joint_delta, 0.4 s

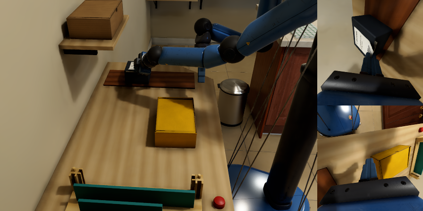R joints -10 -9 124 28 -104 27, 370 -61 128, 5 47 -88, 10 88 47, 0. L joints -31 39 42 38 -40 14, 645 -230 103, 37 -69 -63, 10 70 -71, 5. Torso joints 831. Base. Camera 632 1013 755, -6 -82 -57, -100 7 0

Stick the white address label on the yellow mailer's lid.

R500501499500500500501 L499499510492494510501 B500500500
